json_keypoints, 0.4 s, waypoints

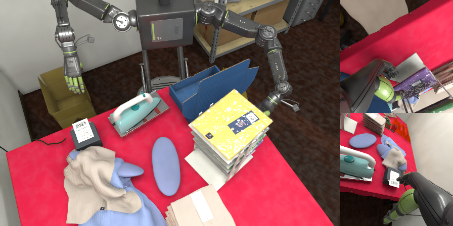R 330 -438 236, 0 0 -100, 100 0 0, 96, tips 15 -12 123, 21 106 124, 4 106 125, -13 107 122, -28 104 102. L 611 337 108, 52 -86 0, 0 0 100, 45, tips 15 -17 124, 21 -77 125, 4 -77 125, -12 -78 122, -27 -80 109. Base. Camera 1191 -123 1309, -50 6 -86, 14 99 -1
{"right": {"points": [329.8, -437.6, 356.4, 271.7, -437.5, 236.4, 387.7, -437.5, 236.3], "thumb": [14.9, -12.0, 123.1], "index": [21.1, 105.6, 124.2], "middle": [3.9, 106.3, 125.3], "ring": [-12.6, 106.7, 121.6], "little": [-28.2, 104.3, 102.2]}, "left": {"points": [549.1, 440.1, 107.4, 611.0, 337.4, 140.1, 610.9, 337.2, 75.4], "thumb": [15.3, -17.2, 124.2], "index": [21.0, -76.8, 125.2], "middle": [4.1, -76.9, 125.2], "ring": [-12.4, -77.8, 121.7], "little": [-27.2, -79.7, 109.1]}, "base": [0.0, 0.0, 0.000]}

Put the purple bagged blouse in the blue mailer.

{"right": {"points": [330.3, -438.1, 356.0, 272.1, -438.0, 236.1, 388.1, -438.0, 235.9]}, "left": {"points": [575.0, 397.7, 110.7, 637.6, 295.4, 143.0, 637.4, 295.2, 78.5], "thumb": [15.4, -16.9, 124.3], "index": [21.0, -77.2, 125.2], "ring": [-12.5, -77.6, 121.7]}, "base": [-0.1, -0.1, 0.000]}
